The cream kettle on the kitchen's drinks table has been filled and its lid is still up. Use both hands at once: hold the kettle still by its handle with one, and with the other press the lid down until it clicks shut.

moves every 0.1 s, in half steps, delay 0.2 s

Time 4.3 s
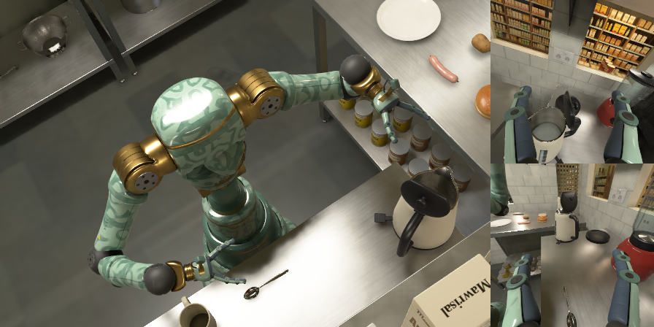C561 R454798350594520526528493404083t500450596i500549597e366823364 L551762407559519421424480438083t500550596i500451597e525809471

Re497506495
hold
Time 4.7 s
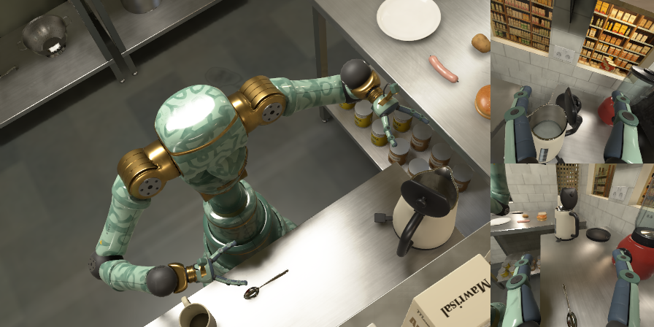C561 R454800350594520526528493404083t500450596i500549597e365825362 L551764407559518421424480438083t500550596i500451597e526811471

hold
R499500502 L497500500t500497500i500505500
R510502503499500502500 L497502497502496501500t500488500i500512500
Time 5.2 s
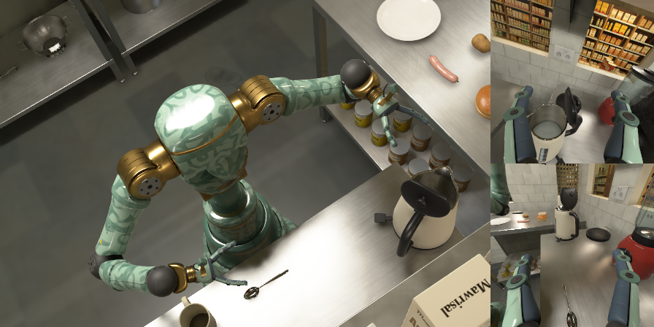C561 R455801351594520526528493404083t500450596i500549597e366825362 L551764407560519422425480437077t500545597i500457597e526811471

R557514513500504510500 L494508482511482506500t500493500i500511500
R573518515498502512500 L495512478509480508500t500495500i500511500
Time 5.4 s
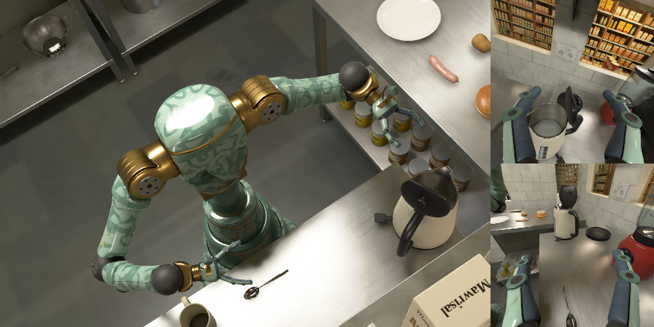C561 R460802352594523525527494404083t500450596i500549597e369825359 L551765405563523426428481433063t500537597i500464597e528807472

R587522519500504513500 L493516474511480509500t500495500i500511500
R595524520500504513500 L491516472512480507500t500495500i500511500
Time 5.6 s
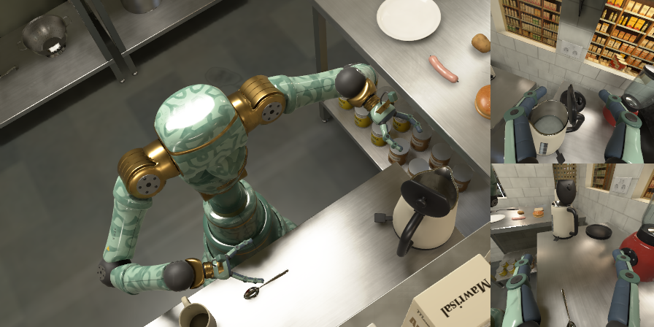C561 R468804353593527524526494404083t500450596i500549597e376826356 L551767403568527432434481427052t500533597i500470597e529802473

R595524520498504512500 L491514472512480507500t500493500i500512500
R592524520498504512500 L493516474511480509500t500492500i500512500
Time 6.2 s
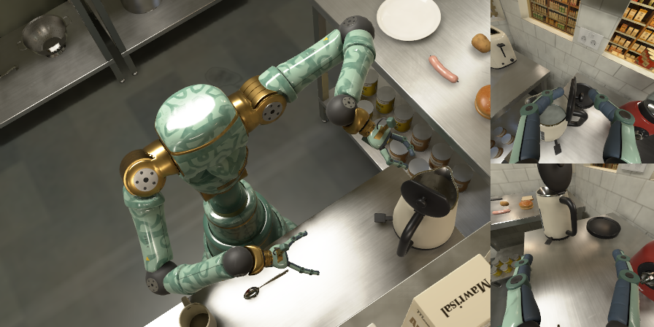C561 R499813359589540519523497403083t500450596i500549597e407829353 L550773394578541453454486412022t500520597i500486597e527759476

R591530517498504512500 L493516471512480507500t500495499i500507498
R590530519500504510500 L493518474511480509500t500484494i500516491
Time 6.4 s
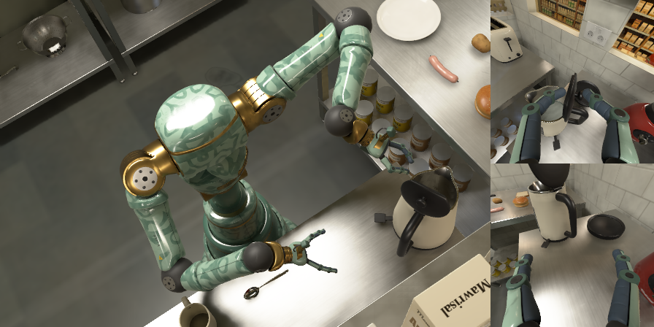C561 R510816361587545518521498402083t500450596i500549597e417828355 L549775391580546461462489408008t500514595i500495594e525749469

R587532519500504510500 L492520475511480509500t500503502i500487505
R576530518498504512500 L492518478512480507500t500504502
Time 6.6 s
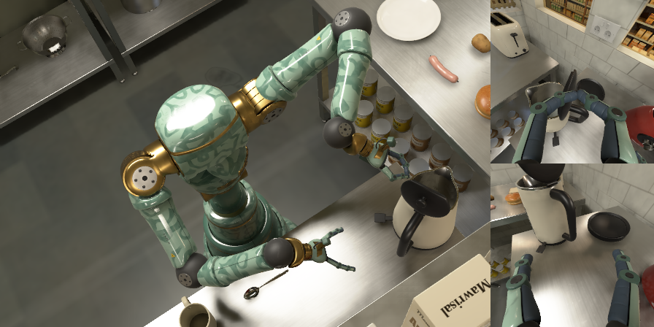C561 R520820363586549517520499402083t500450596i500549597e426826358 L549777388581550469469492405000t500508594i500501592e524743462

R561528513498504512500 L493514484511482506500
R545522508500504510500 L493512489508486506500
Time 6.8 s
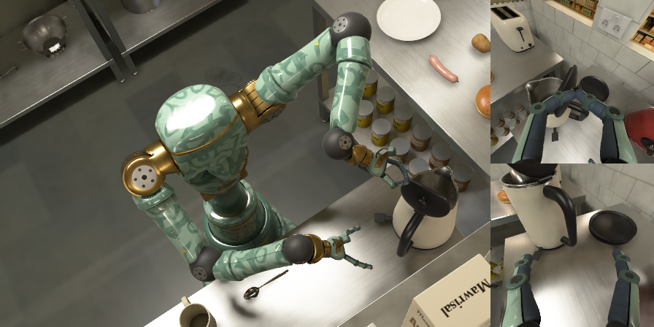C561 R529823365584553515519499402083t500450596i500549597e434823361 L549780385582554478477496403006t500510595i500494595e523739455

R531516507499502507500 L494508495506488505500e502500468
R515508504 L494504498e505504481
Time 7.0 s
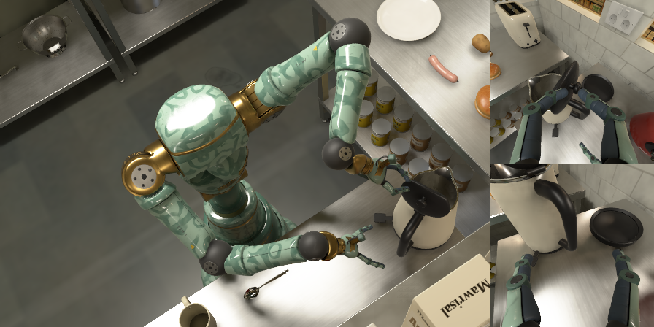C561 R535826366582556514517499402083t500450596i500549597e439821363 L548781384581556485482499402012t500512596i500489596e522738450

Le502504491
hold
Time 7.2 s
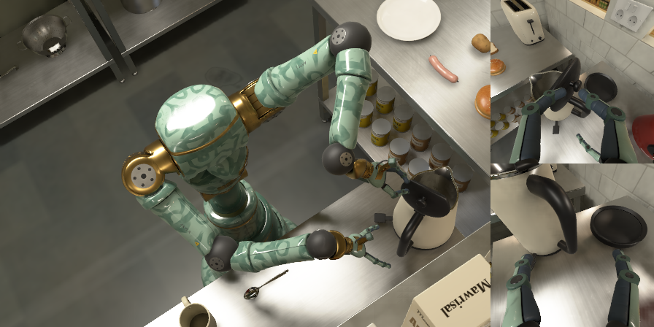C561 R537828366581557514517499401083t500450596i500549597e441820364 L548782384581557488485500401013t500512596i500488596e523738448

R494498501
hold
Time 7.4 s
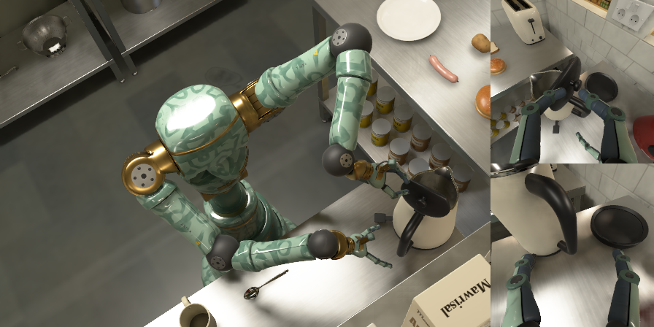C561 R537828366581557514517499402083t500450596i500549597e441820364 L548782384581557488485500401013t500512596i500488596e523738449

hold
R496498502
R493496502 L496496502
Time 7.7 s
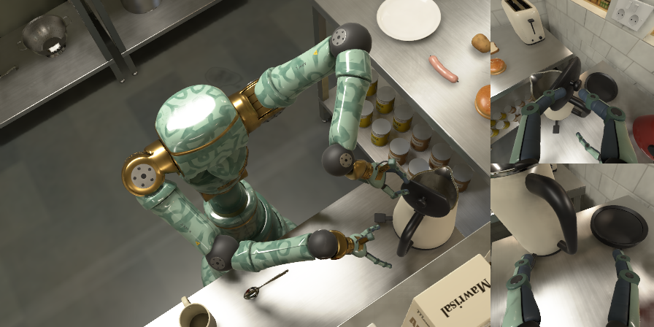C561 R537828366581557514517499401083t500450596i500549597e441820364 L548782384581557488485500401013t500512596i500488596e523738449

hold
hold
hold
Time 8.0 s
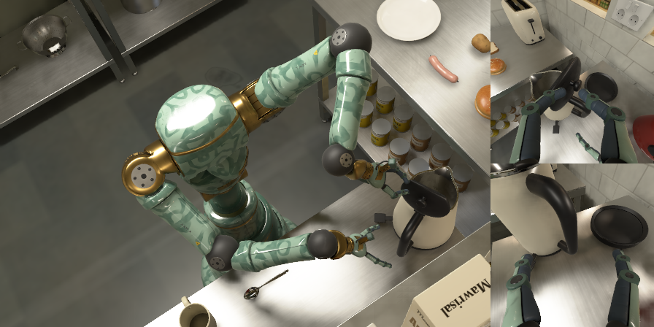C561 R537828366581557514517499402083t500450596i500549597e441820364 L548782384581557488485500401013t500512596i500488596e523738449

R513510506t500507500i500490500 L497502500
R531522510t500512500i500488500 L500504500
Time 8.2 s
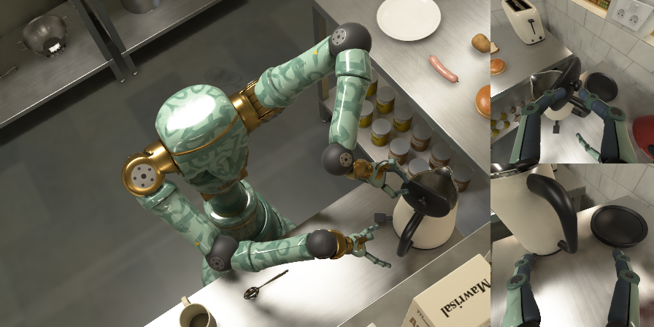C561 R536828366581557514517499401083t500450596i500549597e441820364 L548782384581557488485500401013t500512596i500488596e523738449

R542528511502500501500t500511500i500489500 L500506500
R542530511t500509499i500490499 L500508500500498500500
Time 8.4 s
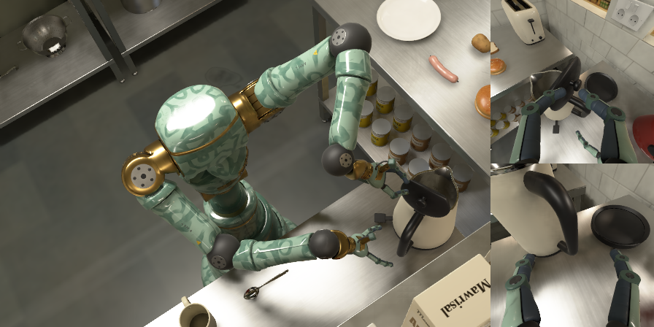C561 R540830367581557514517500401072t500457597i500541597e443819366 L548783384581557487485500401013t500512596i500488596e523738449

R534526509t500507500i500489500 L498506499
R522516505t500505500i500496500 L497504497
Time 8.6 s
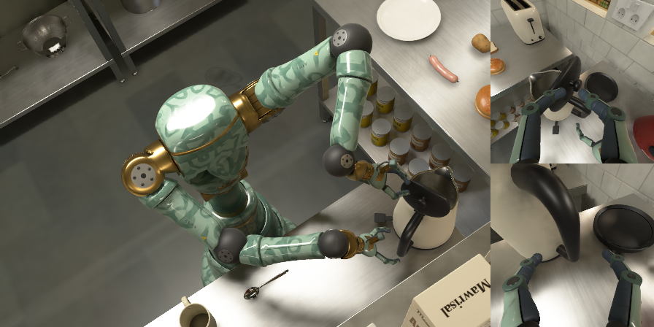C561 R545834368580558514517500401061t500464597i500535597e448817369 L549784384581557488486500401013t500512596i500488596e523739448

R509506502t500505500i500495500
Rt500501500i500498500
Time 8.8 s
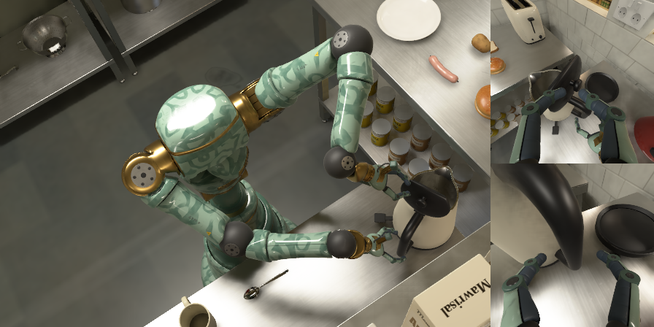C561 R548836369580558514517500401051t500468597i500530597e451815372 L549784383581557488486500401013t500512596i500488596e523739447

R496498502t500507500i500480496
Rt500501500i500499500
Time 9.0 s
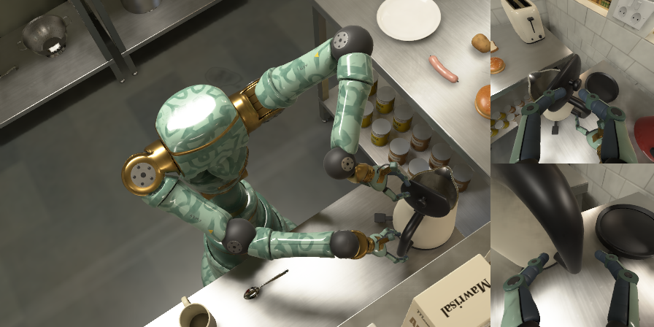C561 R549836369580558514517500401048t500470597i500528597e451814372 L549784383581557488486500401013t500512596i500488596e523739447

Rt500507500i500497500 L499500502
R497498503t500511500i500497501 L498512499
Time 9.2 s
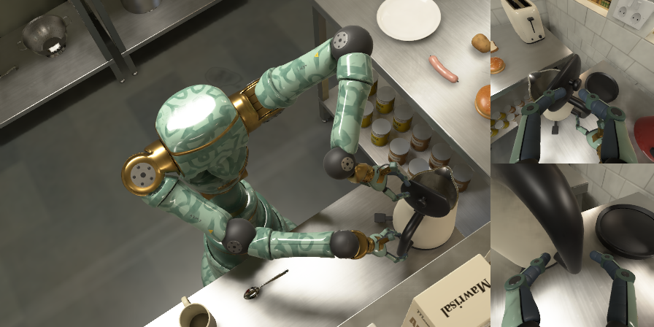C561 R549836369580558514517500401036t500473597i500519596e451814372 L549784383581557488486500401013t500512596i500488596e523739447

Rt500512500i500491500 L499526494503502500500
Rt500508500i500495500 L502534494
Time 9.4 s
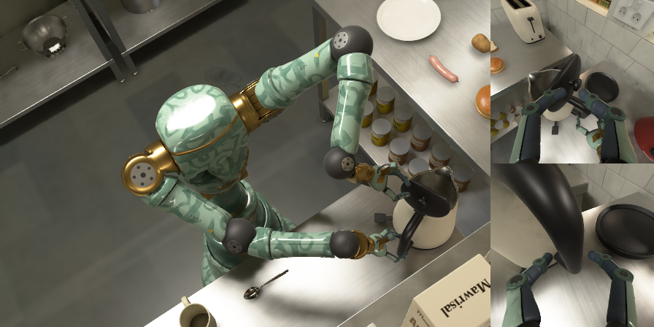C561 R549836369580558514517500401033t500477597i500521597e451814372 L549786383581557488486499401013t500512596i500488596e523739447

Rt500506500i500495500 L503538497500500500500e518524484
Rt500508497i500489496 L506536502e520528491
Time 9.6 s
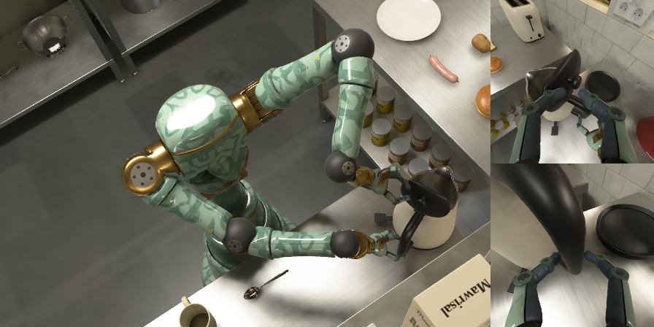C561 R549836369580558514517500401022t500484597i500516597e452814372 L549789382581557488485501401013t500512596i500488596e524740445

Rt500514494i500480491 L510528510
Rt500517492i500476488 L512514520
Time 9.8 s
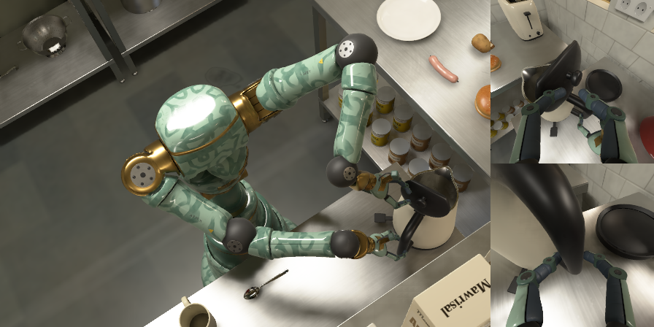C561 R549836369580558514517500401020t500485597i500516597e452814372 L550794382581557488485500401013t500512596i500488596e526743444

L515502530
Rt500517492i500476488 L523500539
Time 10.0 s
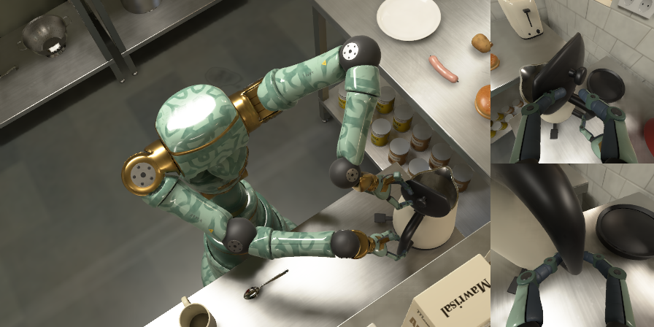C561 R549836369580558514517500401018t500486596i500515596e451814372 L552796384581557488485500401013t500512596i500488596e527745446

L528506545
L529518550
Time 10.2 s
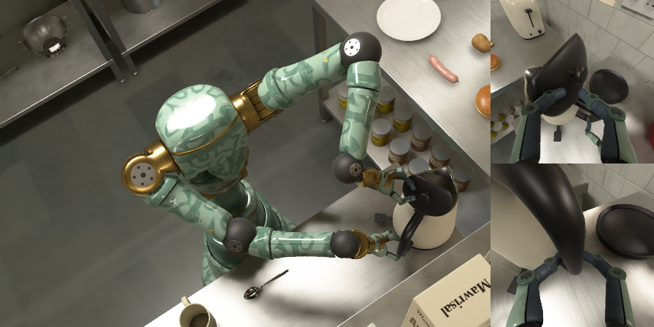C561 R549836369580558514517500401018t500486596i500515596e451814372 L555796388581557488485500401013t500512596i500488596e528746451

L528528548
L523536542
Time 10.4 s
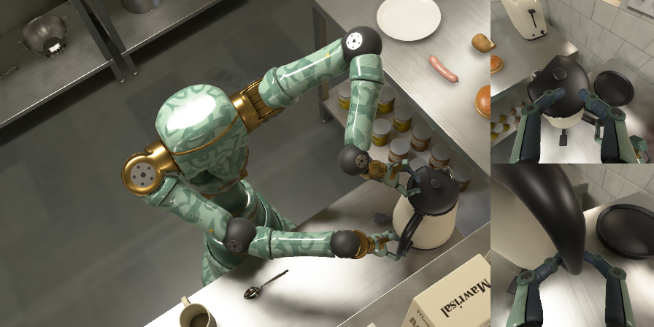C561 R549836369580558514517500401017t500486596i500515596e451814372 L558798393581558488485500401013t500512596i500488596e530750457

L516540534
L510536523
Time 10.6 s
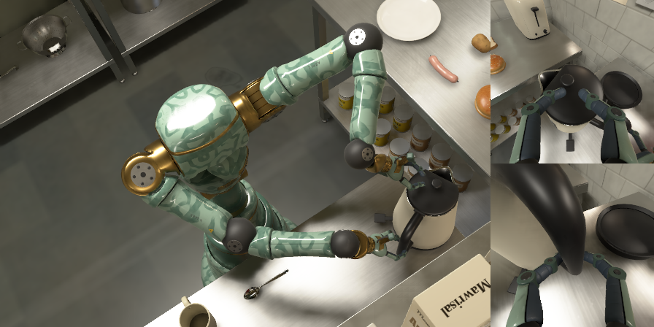C561 R549836369580558514517500401017t500486596i500515596e451814372 L561802398581558488485500401013t500512596i500488596e531754462

L506530515
L502524510
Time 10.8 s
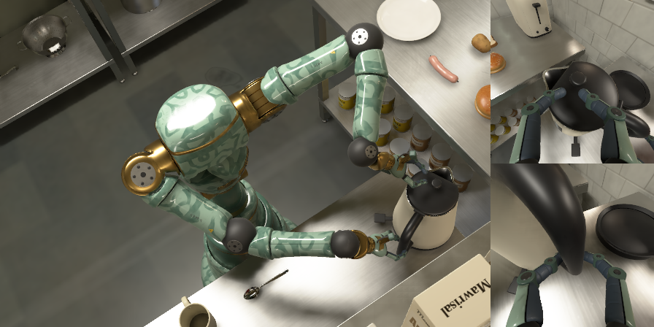C561 R549836369580558514517500401017t500486596i500515596e451814372 L563806400581557488485500401013t500512596i500488596e531758464

L502518507
L499514504
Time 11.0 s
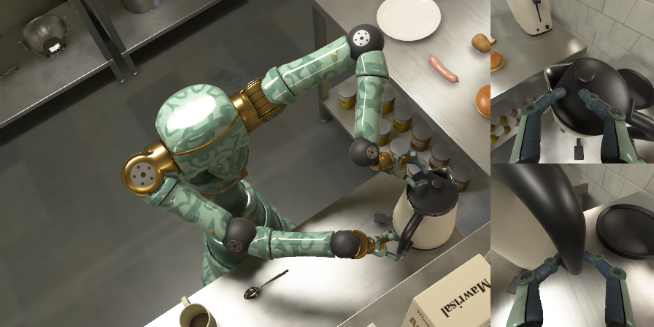C561 R549836369580558514517500401017t500486596i500515596e451814372 L564809401581557488485501401013t500512596i500488596e532760465

L495512503
L493512502
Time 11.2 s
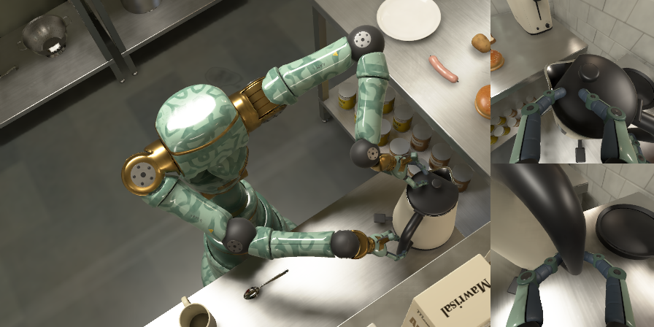C561 R549836369580558514517500401017t500486596i500515596e451814372 L564811402581557488485500401013t500512596i500488596e532760465

L496512502
Lt500501501
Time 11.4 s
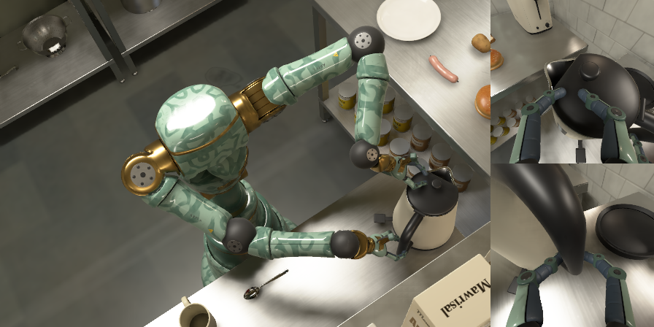C561 R549836369580558514517500401017t500486596i500515596e451814372 L564812402581557488485500401012t500511596i500488596e532761464

L496508505
L495494506
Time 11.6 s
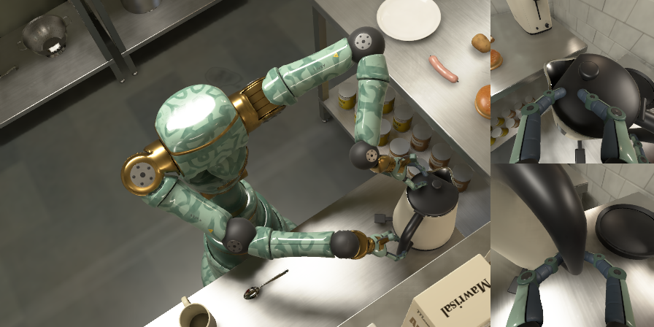C561 R549836369580558514517500401017t500487596i500515596e452814372 L564812401582556488485500401012t500511595i500488596e533761464

Rt500515493 L493478505t500502501
L486456504t500501501
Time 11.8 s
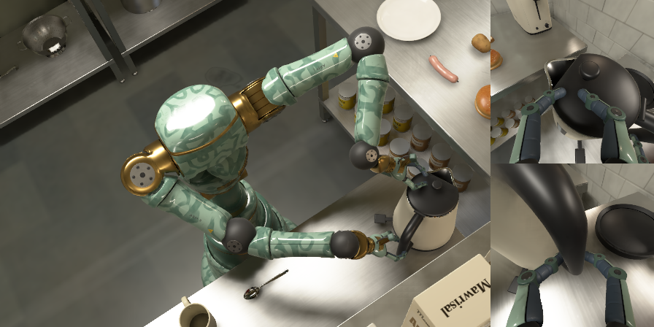C561 R549837369580558514517500401017t500487596i500515596e452814372 L563812402581557488485500401013t500512596i500488596e532761465

L479448504
L483466505t500499500
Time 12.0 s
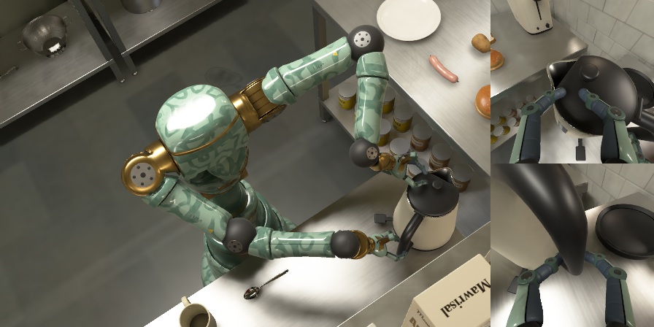C561 R549837369580558514517500401017t500487596i500515596e451814372 L563808402581557488485500401014t500513597i500488596e531760466

L490486502
hold
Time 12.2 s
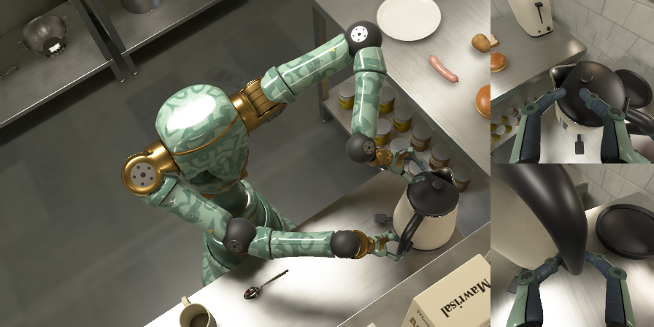C561 R549836369580558514517500401017t500487596i500515596e451814372 L561804402581557488485500401014t500513597i500488596e531758467

hold
R492494501t500511495i500481492 L492484504t500506499i500494500
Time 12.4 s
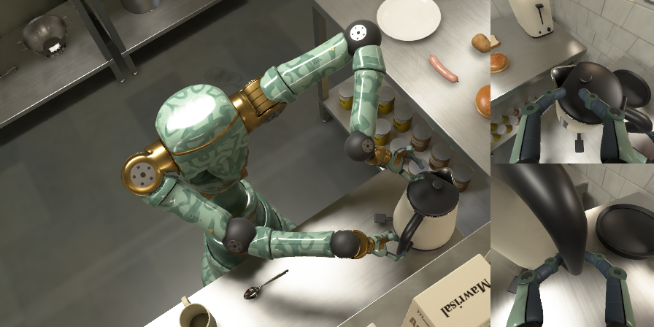C561 R549836369580558514517500401017t500487596i500515596e451814372 L561803402581557488485500401013t500512597i500488596e531758467

R484488500t500504499i500493498 L485468503t500518499i500482500
R466474498t500499500i500501500 L479456504t500528500i500472500
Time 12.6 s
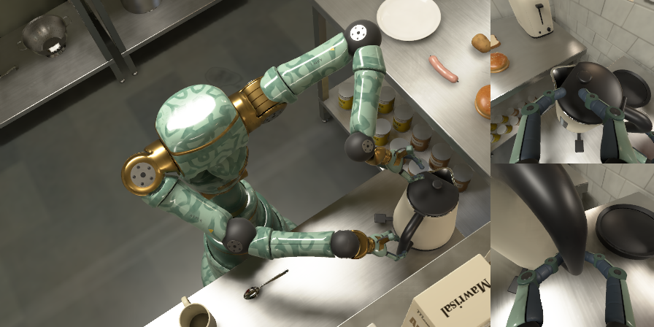C561 R549836369580558514517500401018t500487596i500515596e451814372 L560802402581558488485501401015t500513597i500487597e530758468

R445460492t500498500i500503500 L473452504t500530500i500468500
R430454487t500495500i500506500 L473452504
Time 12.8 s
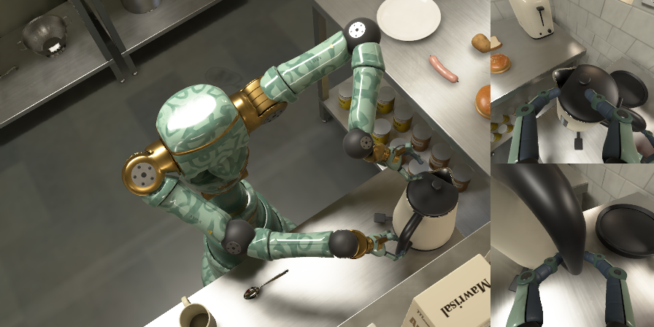C561 R546834369580558514517500401018t500486596i500515596e448816370 L559798403581558488485500401045t500529597i500473597e529756468

R428452488t500483500i500517500 L479456504t500510499
R437456492t500473500i500527500 L485466503i500497499
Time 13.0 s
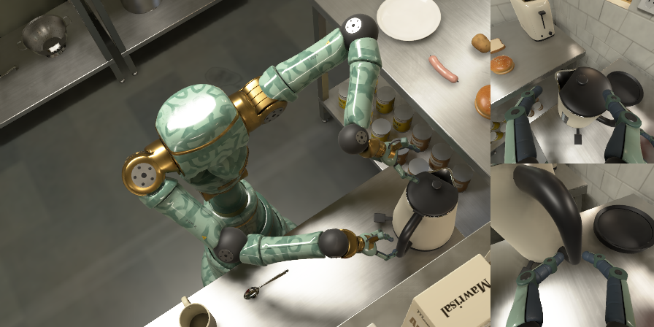C561 R539829367581558514517500401023t500484596i500518596e443820366 L556793403581557488485500401082t500547597i500454598e528754469

R451464494t500471500i500527500e467504474 L487474503
R471478497
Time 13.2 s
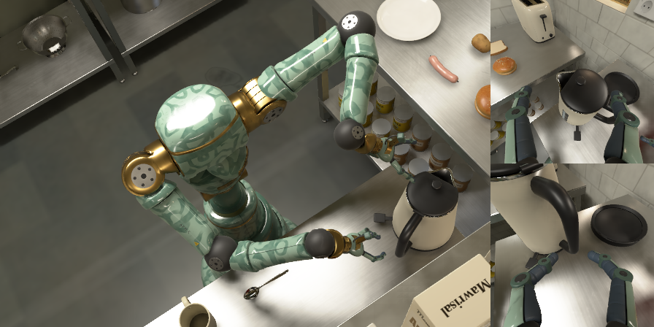C561 R532824366581558514517500401050t500470597i500531597e438821363 L554789403581557488485500401083t500549596i500451597e527753470

L494494501
hold
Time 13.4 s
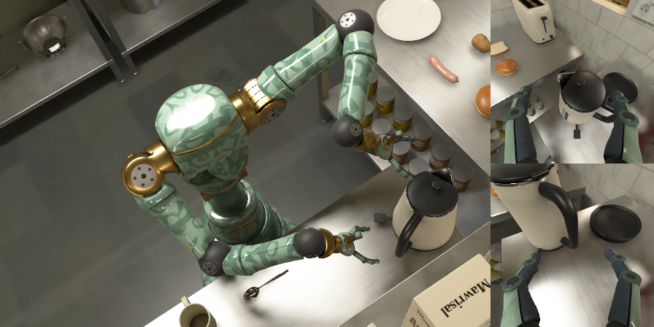C561 R529822366580558514517500401083t500453597i500546597e436821360 L554787403581557488485500401083t500550596i500451597e527752470

Ri500501500
hold
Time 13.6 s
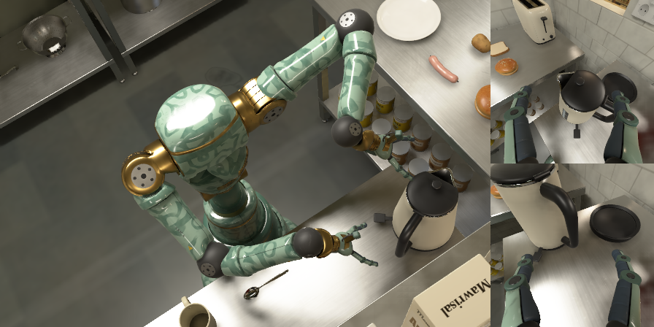C561 R529822366580558514517500401083t500450596i500549597e436821360 L554787403581558488485500401083t500550596i500451597e527752470

hold
hold
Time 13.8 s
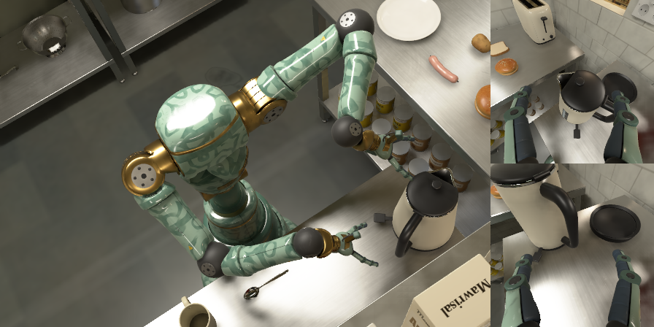C561 R529822366580558514517500401083t500450596i500549597e436821360 L554787403581557488485500401083t500550596i500451597e527752470

hold
hold
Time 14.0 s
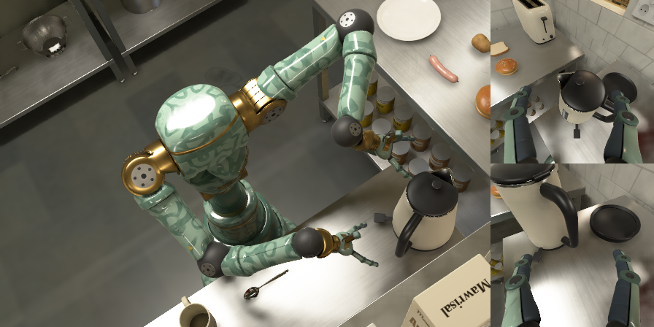C561 R529822366580558514517500401083t500450596i500549597e436821360 L554787403581557488485500401083t500550596i500451597e527752470

hold
hold
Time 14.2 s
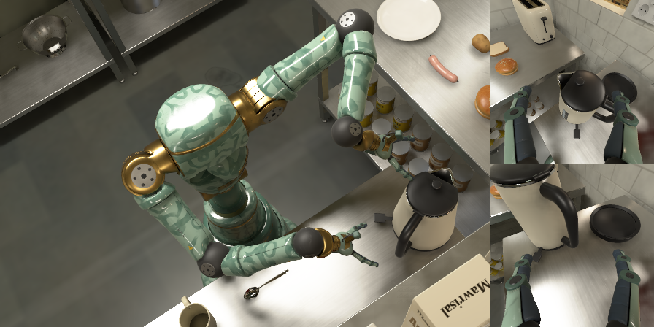C561 R529822366580558514517500401083t500450596i500549597e436821360 L554787403581557488485500401083t500550596i500451597e527752470

hold
hold
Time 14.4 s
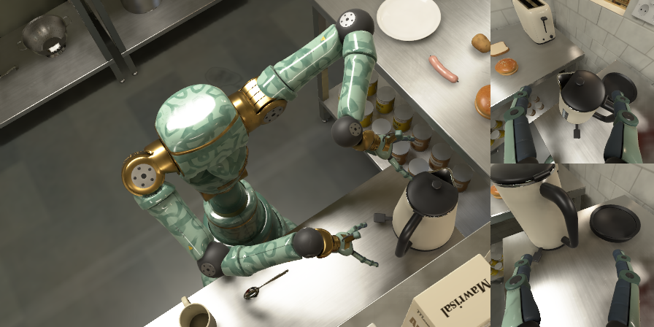C561 R529822366580558514517500401083t500450596i500549597e436821360 L554787403581557488485500401083t500550596i500451597e527752470

done
